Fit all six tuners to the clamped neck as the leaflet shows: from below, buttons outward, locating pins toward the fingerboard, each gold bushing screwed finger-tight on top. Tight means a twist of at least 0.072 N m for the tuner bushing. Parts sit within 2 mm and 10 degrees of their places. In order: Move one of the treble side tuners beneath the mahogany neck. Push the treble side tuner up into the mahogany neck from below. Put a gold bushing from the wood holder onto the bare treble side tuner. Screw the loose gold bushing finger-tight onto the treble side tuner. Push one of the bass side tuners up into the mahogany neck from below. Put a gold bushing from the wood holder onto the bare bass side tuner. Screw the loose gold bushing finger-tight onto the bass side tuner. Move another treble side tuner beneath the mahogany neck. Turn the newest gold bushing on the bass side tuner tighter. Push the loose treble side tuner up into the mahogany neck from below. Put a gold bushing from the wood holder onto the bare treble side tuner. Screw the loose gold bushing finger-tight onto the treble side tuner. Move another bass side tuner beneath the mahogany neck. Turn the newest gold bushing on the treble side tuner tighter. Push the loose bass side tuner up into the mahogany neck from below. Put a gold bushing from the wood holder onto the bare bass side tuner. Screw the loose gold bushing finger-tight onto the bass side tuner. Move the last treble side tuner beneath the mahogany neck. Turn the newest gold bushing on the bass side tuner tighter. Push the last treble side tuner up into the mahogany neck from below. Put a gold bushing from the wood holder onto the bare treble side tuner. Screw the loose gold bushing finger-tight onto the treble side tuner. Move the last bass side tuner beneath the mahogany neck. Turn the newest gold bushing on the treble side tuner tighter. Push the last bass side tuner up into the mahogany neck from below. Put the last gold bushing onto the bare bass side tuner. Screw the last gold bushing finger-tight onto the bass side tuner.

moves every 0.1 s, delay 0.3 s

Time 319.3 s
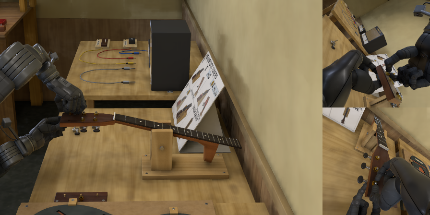C523 R423667626500600500598500479004t517532606i519558608m507545563r490542556l478542552e404600554 L421672627596475510511502401005t515467624i515440626m507455563r490457556l478458551e341731647

R498498499m500500506r500498506l501498505
Rm499500506
Rm499500505r500500504l501499504
R499499499r500500502l500500502
Ri500500499r500500502
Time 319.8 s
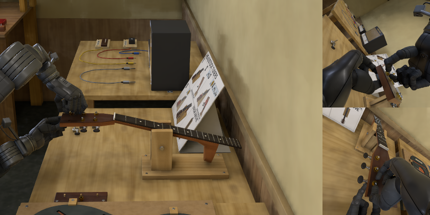C523 R423667626500600500598500479007t517531606i518563608m507544570r490541562l478539556e404600554 L421672627596475510511502401005t515467624i515440626m507455563r490457556l478458551e341731647

Rm500500501l500500501
R499499499500494500500r500500501
R500499500500473500500
R501499500500451500500e521509458
R501499500500438500500
R500499500500436500500e528526446
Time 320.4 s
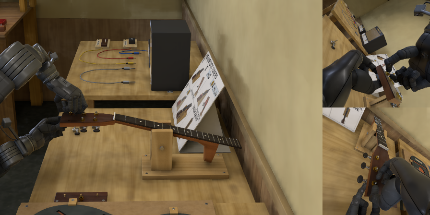C523 R423667626500600500599500485007t517532606i518563608m506544574r490541565l479539559e405600551 L421672627596475510511502401005t515468624i515440626m507455563r490457556l478458551e341731647

R500499501501439500500
R499498501501442500500
R499499501501445500500e521538474
R499498502501447500500e524551488
R499498502501448500500e523558500
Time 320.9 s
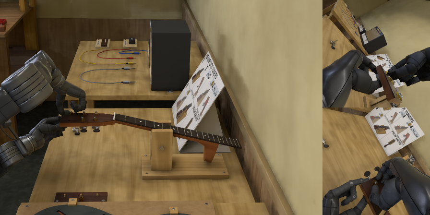C523 R424667626500600499574501567007t517532606i518563607m506544574r490541566l479539559e416609531 L421672627596475510511502401005t515468624i515440626m507455563r490457556l478458551e341731647

R499500501500446500500
R499500500500446500500 Lt507481493i503518493
R497498501500442500500
R497499501500438500500t500501500i500499500e501520548
R497499502500436500500t500505500i500496500
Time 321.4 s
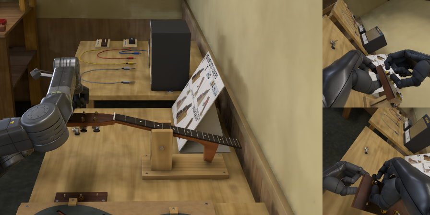C523 R424667627500600499494501600007t517532606i518563607m506544574r490541566l479539559e426632527 L421672627596475510511502401005t515467624i515440626m507455563r490457556l478458551e341731647

R497499501500436500500
R496499501500454500500i500495500
R497499500499477500500i500495500
R498499499t500497500i500495500
R499500499499501499500t501502498i501496498m500500499
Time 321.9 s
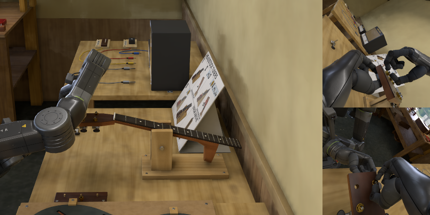C523 R424666627500600501412500548001t517535606i518560608m506544574r490541566l479539559e426642549 L421672627596475510511502401005t515467624i515440626m507455563r490457556l478458551e341731647

R500500499500520499500t501509494i502491493m500500497r500500497l501501498e506498479
R501500499500543499500t502516491i503486490m500500497
R501499498500560499500m500500497r500500497l501500497e511495440
R501499498500564500500t501516491i503484490m500500497r500500497l500500498
R500499498501563500500m500500497l500500498e500477448
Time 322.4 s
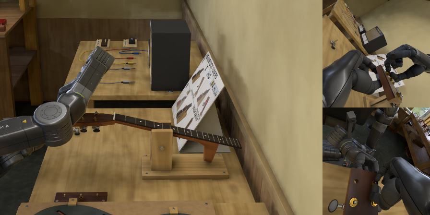C523 R423667628500600500410500544001t518535606i518557608m506544572r490541564l479539558e426641548 L421672627596475510511502401005t515467624i515440626m507455563r490457556l478458551e341730647

R500499498501558500500t501516491m500500497r500500497l500500498e493465460
R500499498501556500500m500500497l500501498
R499499498501553500500m500500497r499500497l500501498
R499499498501554499500
R499499498500553499500m500501497r500501498l500501498e481457509
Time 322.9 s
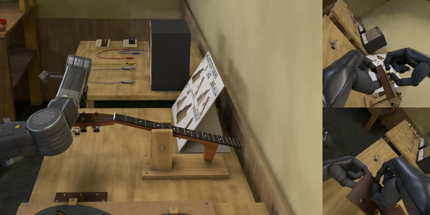C523 R424667627500600499480501598000t518535606i519558608m506544568r491540560l479540555e427633529 L421672627596475510511502401005t515467624i515440626m507455563r490457556l478458551e341731647

R499499498500554500500
R498499499500556500500
R498499499500561500500i503483489r499501499l500501499e475466544
R498499499500564499500
R498499499500566499500
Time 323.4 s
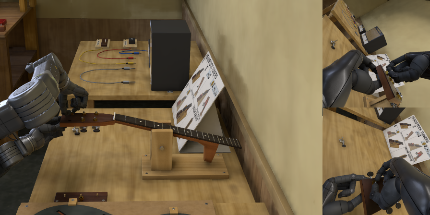C523 R424666626499600500570501571001t518535606i519558608m506545563r490541557l478541552e417611532 L421672627596475510511502401005t515467624i515440626m507455563r490457556l478458551e341731647

R498499499500553499500e479491547
R498499499500530500500
R499499499500510500500t501509496i502491495
Rt501500500i500499500
Rt500499500i500501500
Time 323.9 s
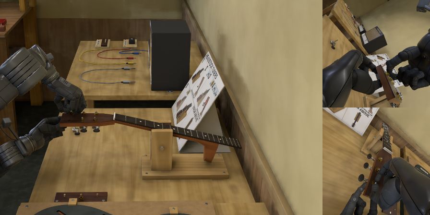C523 R423666626500600500599500488001t518535606i518557609m506545563r490542556l478542551e407602551 L421672627596475510511502401005t515467624i515440626m507455563r490457556l478458551e341731647

R499499499500499500500t500498500i500502500
Rt500497500i500503500
Rt500497500i499504500
Rt500497500i499504500m500500501r500500501l500500501
R499499500500496500500t499500500m500499505r500500503l500498503
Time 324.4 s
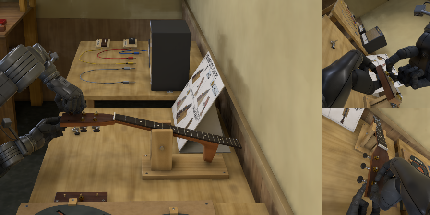C523 R423666626500600500598500479003t518534607i518558609m506545563r490542556l478542551e405602554 L421672627596475510511502401005t515467624i515440626m507455563r490457556l478458551e341731647

R499499500500476500500i500501499m500498507r500499504l501497505
R500499500500453500500m500499507r500498507l501499504e519507459
R500499500500439500500m500500506r500499505
R500499500501436500500m500501503r500500504l500500502e526525446
R499500501501438500500m500500502r500500502
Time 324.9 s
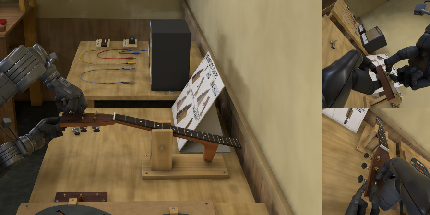C523 R424667626500600500600500490007t518531607i518563608m506543567r490541559l478540554e407602551 L421672627596475510511502401005t515468624i515440625m507455563r490457556l478458551e341731647

R499499501501441500500m500500502r500500502
R499498501501445500500l501500501
R499498502501446500500
R499498502501447500500e521555501
R499499502500447500500l500499501 Lt507482494
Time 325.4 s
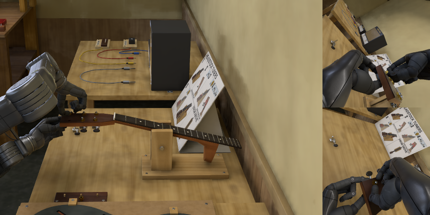C523 R424667626500600499562501578006t517532607i518563608m506543573r490540565l478540558e419614529 L421672627596475510511502401005t515467624i515440626m507455563r490457556l478458551e341731647

R499500501500446500500
R498500501500442500500
R497500501500438500500t500501500i500499500
R496499501500436500500t500505500i501495500e495511557
R496499501500435500500e488501564
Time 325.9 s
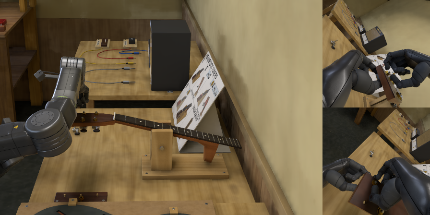C523 R424667627500600500469500595006t517532607i518563608m506543574r490540566l478539559e428639533 L421672627596475510511502401005t515467624i515440626m507455563r490457556l478458551e341730647

R496498501500451500500i500495500e487496550
Rt500501498i500497498
R498499499499493499500t500502498m500500498r500500498l501500499
R499499499499500499500t501504498i501497499l501501498
R499499499499517499500i501497499m500500497r500500497
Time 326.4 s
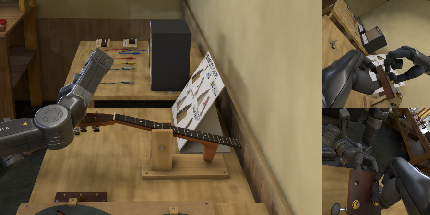C523 R423667628499600501405499531001t517535607i518558608m506543574r490540566l478539559e424642555 L421672627596475510511502401005t515467624i515440626m507455563r490457556l478458551e341731647

R500499499500541499500t501504498i501496498m500500497r500500497l500500498
R501500498500559499500t500506498i500495498m500500497r500500497l500500498e512499441
R501499498500565500500t500506497m500500497r500500497l500500498
R500499498500563500500t500507497i501494497m500500497r500501498l501501498e500477446
R500500499501559500500i502492496r500501498l500501498
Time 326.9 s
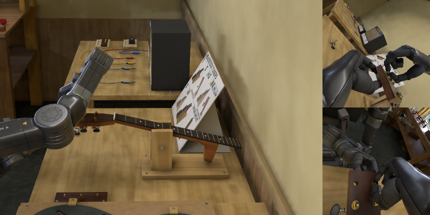C523 R423667628500600500413500549001t518535606i519558607m506543571r490540563l479540557e426642549 L421672627596475510511502401005t515467624i515440625m507455563r490457556l478458551e341731647

R500500498501555499500t501508496m500501499e490461471
R499500498501554499500i502491495r500501499
R499500498501553499500t501509496
R499500499500553500500t501510495i501490494
R498500499500554500500m500500499
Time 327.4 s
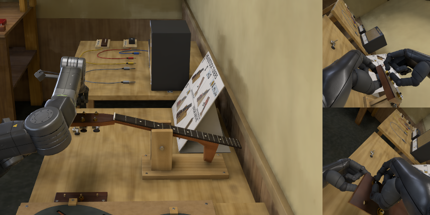C523 R424667627500600499496501600000t518535606i519558608m506544567r490541559l478541554e426632527 L421672627596475510511502401005t515467624i515440626m507455563r490457556l478458551e341731647

R498500499500557499500e479461532
R498499499500560499500t501511494i502488493
R498499499499564499500
R498500499499566500500t501513493i501487492m500500499r500501499l501500499e474480559
R498499499499555499500
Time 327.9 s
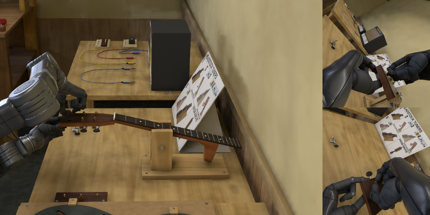C523 R424667626499600501582500558001t518535606i519558608m506544566r490542559l478541554e416609535 L421672627596475510511502401005t515467624i515440626m507455563r490457556l478458551e341731647

R498499499499533499500
Rt501508496i501492496
Rt500501499i502498499
Rt500499500i502501500l500500501
Rt500498500i501502500
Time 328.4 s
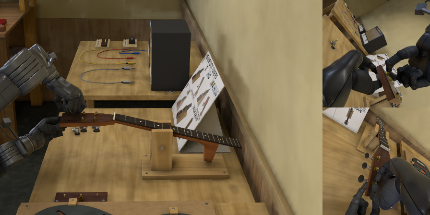C523 R423667626500600501598500481001t518535606i519557608m506544565r490542558l479541553e408604553 L421672627596475510511502401005t515468624i516440625m507455563r490457556l478458551e341731647

Rt500498500i501503500
R499499500t500497500i501503500
Ri500503500m500500501r500499501
R499499500500497500500t500499500i498503500m500499505r500498503l500500502
R499499500500478500500m500500506r500499504l500500503
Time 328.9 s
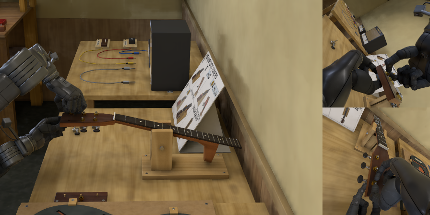C523 R423667626500600500598500479003t518533606i521559608m506544565r490542558l479541553e407604553 L421672627596475510511502401005t515467624i515440625m507455563r490457556l478458551e341731647

R500499500500454500500i498501500m500500506r500499505e517507461
R501498500500439500500
R501499500500436500500i499501501l500500502
R500499501501438500500i499500500m500500501r500500501e524531451
R499499501501442500500m500500501r500500501
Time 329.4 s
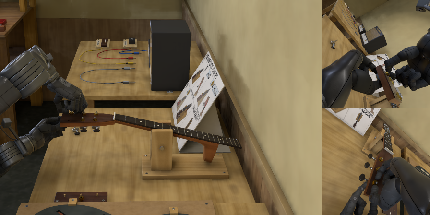C523 R423667626500600500600500507006t518531606i519562607m506544571r490541563l478541556e410605547 L421672627596475510511502401005t515468624i515440625m507455563r490457556l478458551e341731647

R499498501501445500500r500500501l500499501
R499499501501446500500m500500501
R499499501501447500500
R499499502501447500500l501499501
R498499502500446500500
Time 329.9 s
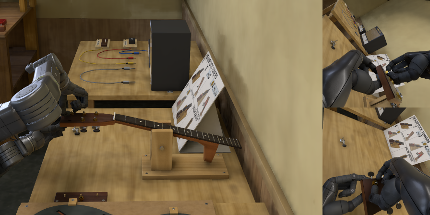C523 R424667627500600499548501588007t518531606i518563608m506544574r490540565l478540558e421619527 L421672627596475510511502401005t515467624i515440626m507455563r490457556l478458551e341730647

R498499501500443500500
R497499501500438500500
R497499501500436500500t500505500i501495500
R496499501500435500500e489504564
R496499500500450500500i500495500e488497552
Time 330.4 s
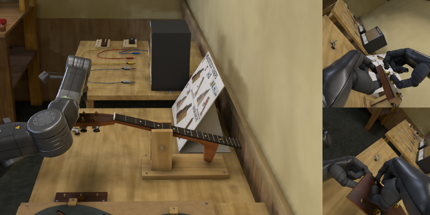C523 R424667627500600500452500588007t518531606i518563608m506543574r490540566l479539560e428640537 L421672627596475510511502401005t515467624i515440626m507455563r490457556l478458551e341730647

R497499500500473500500t500498500i500499500
R498500499499492499500t500501498i500497498m500500499r500500499l500500499
Rm500500498r500500498l500501498
R500499499499515499500t500503499i501497499m500500497
R501499499499538499500t500504499i501496498r500500498l500500498
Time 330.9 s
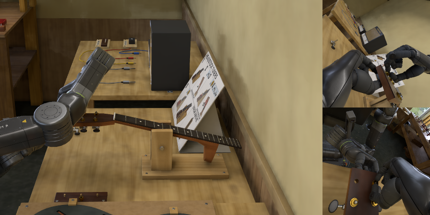C523 R423667628499600501404499529002t518534606i518558608m506544574r490540566l479539560e424641555 L421672627596475510511502401005t515467624i515440625m507455563r490457556l478458551e341731647

R501499499500557499500i501495498m500500498r500501498e512498444
R501499498500565499500t500505498m500500498l500500498
R501499498501564500500t501506498i501494497r500501498e501478445
R500499498501560500500t501507497i501493496m500500498e494467456
R500499498501557500500i501492496
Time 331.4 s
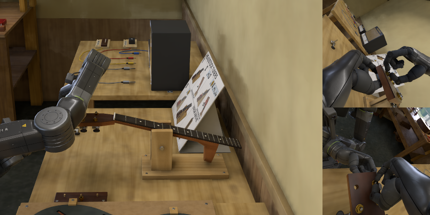C523 R423667628501600499424501565001t518534606i519557608m506544571r490540563l479539557e427642544 L421672627596475510511502401005t515467624i515440625m507455563r490457556l478458551e341731647

R499499498501553500500
R499499498501553499500t500508496i502491495m500500499r499500499l500501499e483456494
R499499498501553499500
R499499499500554499500t500509495i502490494m500500499r500500498
R499499499500557500500
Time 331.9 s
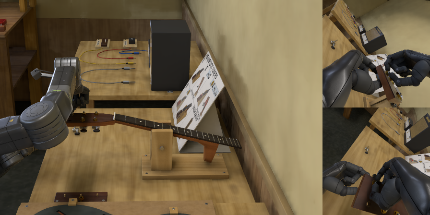C523 R424667627499600499520501598001t518535606i518558608m507544568r490541561l478540555e423623525 L421672627596475510511502401005t515467624i515440625m507455563r490457556l478458551e341731647

R498499499500561500500t501511495i502488493m500501499l501500499e476466544
R498499499500564499500
R498499499500565499500e472478557
R498499499500557499500t501513494i503487492m500500499r500501499l500500499
R498499499500534500500
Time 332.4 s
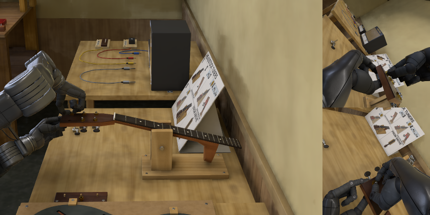C523 R424667626499600500591501541001t518535606i518557608m507544567r490541559l479541554e412605540 L421672627596475510511502401005t515467624i515440625m507455563r490457556l478458551e341731647

R499499499500513500500t501508496i502492495
Rt500501499i500498499r500499501
Rt500499500i500501500m500500501l500500501
Rt500498500i500502500
Rt500497500i500503500
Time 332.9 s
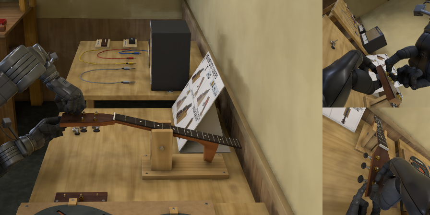C523 R423667626500600500598500480001t518535606i518557608m507544566r490542558l478541553e406602553 L421672627596475510511502401005t515467624i515440625m507455563r490457556l478458551e341731647

Rt500497500i499503500
Ri499504500m500500502r500500501l501500501
R498499500500498500500t499500500m500499504r500499503l501499503 Lt507485496i503516494
R499499500500480500500m500499505r500498503l500499504 L499498500t503494499i501507498
R499499500500457500500m500500505r500499503l500499504e516505462 Lt500501500i500499500
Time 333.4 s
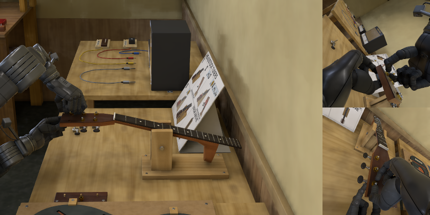C523 R424667626500600500598500479006t518531606i518560608m507544567r490541559l478541554e406602554 L421672627596475510511502401005t515467624i515440625m507455563r490457556l478458551e341731647

R500499500500440501500m500500502l500500502 L499499499
R500500500500435500500i500501500m500500502r500500502l500500501e526523445 L499500499t501501500i500498500
R501500501500438500500 L500501499t502502500i500498500
R499499501501441500500r500500502 L500501500t501504500i500495500m500500501
R499499501501444501500l501500501e521539471 L498502500t501505500i500494500m500500504r500500503l500501504
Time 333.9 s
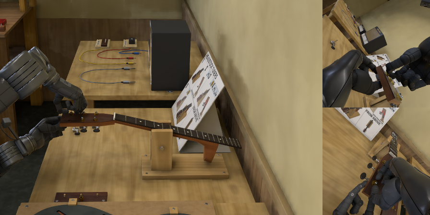C523 R423667626500600499597500526007t517531606i518563608m507544573r490540563l479539559e411605542 L420672627596474510511502401008t514470624i515439626m507455563r490457556l478458551e341731648

R499499501501446500500r500501501 L494505500t500505500i499496500m500500505r500501504l500501503
R499498502501447500500e522557497 L492506499t500502500i500499500m500501507r500502507l501502506
R499499502501447501500e521563512 L494508502500502502500t500503500i500496500
R500500501500445501500 L499509507499504504500m499499503r500500503l500500503
R499500502500441500500 L503515515499508509500m499500502r500500502l500500502
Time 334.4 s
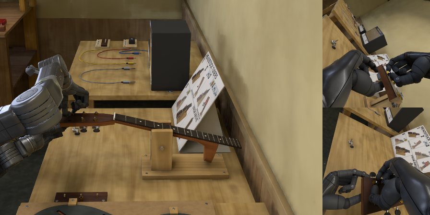C523 R424667626500600499533501594007t517531606i518563608m507543574r490540566l479539560e422621526 L420673627596474510511502401016t515475624i515432626m507455566r490457559l478459554e340731648

R496499502500438500500i500499500 L505521524500512514500m500500502e481496537
R496500502500435500500t500505500i500495500 L507528533501517520500m500501503e474490556
R496499501500434500500 L509533540503520524500m500500502r500501501e471479570
R497499501500449500500i500495500 L508533543504523526500m500500501e469465581
R497499500500473500500t500498500i500499499 L507529544506524526500e469449586
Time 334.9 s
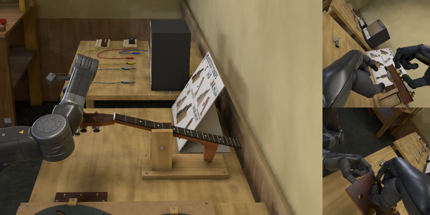C523 R424667627500600500443500582007t517531606i518563608m507543574r491540566l479539560e428643538 L420681631599485501501501400020t515477624i515428626m506456572r490459565l479461559e333731656

Rt501501499i501497498m500500499r500500499l500500499 L504522544508525525500e469432585
Rm500500498r499500498l500500498 L502516545511526524500e468416580
R500499498499515499500t500503499i500497499m500500497r499500497l500500498 L498510547512528522500e466404568
R501499499499538499500t500504499i500497499l500500498 L495505549512529520500e466400552
R501499498500549500500m500500498r500501498l500500498 L494499544511526515500e471412534
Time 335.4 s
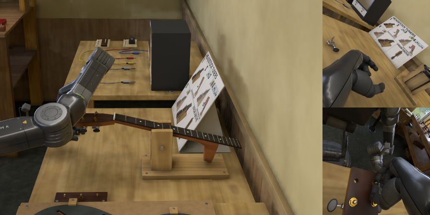C523 R423667628499600500404499529002t518534606i519557607m507543573r490540565l479539559e424643556 L424698652587530462460502409020t515478624i515428626m506456574r490460566l479461559e315704700

R501500497501545500500 L493496537509521510500e480434518
R500500498501535500500t501505498i501496499 L494496529506516506500
R500500499500532500500t501505497i501495498m500500499r500500499 L494498528506515505500
R500500499500530500500t502506497e500491477 L494498526505515504500
R500500498500529500500t502507497i501494497l500501499 L494499525505515503500
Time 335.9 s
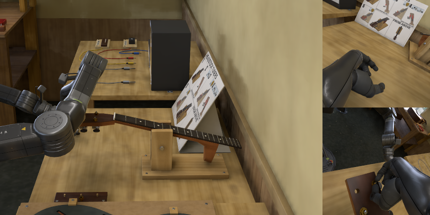C523 R423667628500600500436500577001t517534606i519557607m507543570r490541562l479540556e428643538 L420701671555558440426501433020t515478624i515428626m506456574r490460566l479461559e303668716

R499500498501528499500t501507496m500500499e496478479 L494499524504514503500
R499500498500528499500t501508496i501493497r500501499 L494500523504514502500
R499500498500528500500 L494500522504515502500
R499500498500534500500t501509495i501492496m500500499r500501499l501500499 L494502525505517502500
R499500498500543500500 L494504528504519502500
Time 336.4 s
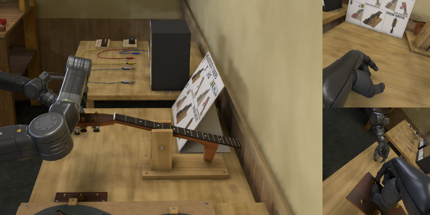C523 R424667627500600500476500597001t517534606i519557607m507543569r490541561l478540555e428638530 L417702683538565434413500450020t515478624i515428626m506456574r490460566l479461559e301662716

R499500497499550499500t502511495i502491495m500501498r500500499 L493504528504519501500
R498500497499554499500e484459515 L493503523503516500500
R498500498499557499500t502512494i502490494r500500498l500500499 L495502516502512500500
R498500498500560500500e479462539 L497501508
R498500498500563499500t502513493i502488494m500500499
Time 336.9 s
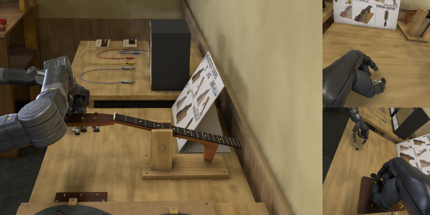C523 R424667627499600500537500593001t517534606i519557607m507544567r490542560l479540554e424625526 L414704696517571431403500476020t515478624i515428626m506456574r490460566l479461559e304665716

R498500498499565499500
R497500499499563499500t502514492i502487493m500500499r500501499l500501499e473480559 L500498499
R497500499499544499500
R498500500499521499500t502512493i501488493m500500499
Rt502505498i497494497
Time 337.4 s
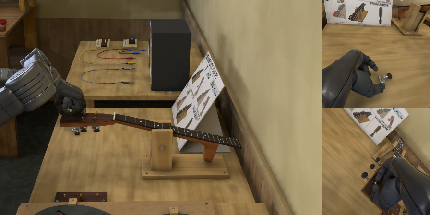C523 R424667626499600501600501508002t517534607i519557608m507544566r490542558l478541553e412607548 L412705701509572431401500487020t515478624i515428626m506456574r490460566l479461559e307667716

Rt501499500i497500499m500500501r500499501l500499501
Rt500498501i499501500m500500501
Rt500497501i499502500
Rt500497501i499503500
Rt500498500i500503500
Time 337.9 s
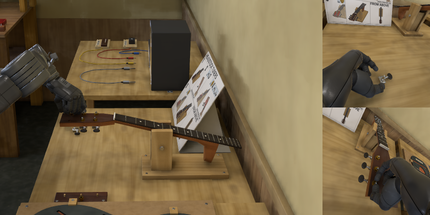C523 R423667626500600501598500480002t517534606i520557608m507544565r490542558l478541553e409606553 L412705700509572431401500486020t515478624i515428626m506456574r490460566l479461559e307667716

Ri500503500m500499502r500500502l501500502
Rt501500500i499502500m500499505l501498503
Rt501501500m499500506
R500499498m499500505r500500502l500499503 L500499498
Rm500500503 L500499497
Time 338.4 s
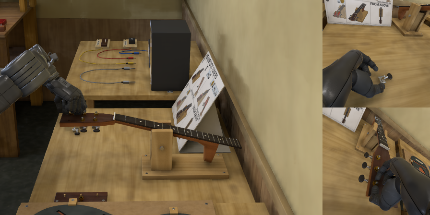C523 R423667626500600500598500480007t517531607i519562608m507544567r490541560l478540555e409606553 L412704701509572431401500486020t515478624i515428626m506456574r490460566l479461559e307667716

Rm500500502r500500502
Rr500500502l500500502
Rm500500501
Rr500500502
R500498498500491500500e501499495 L500499499
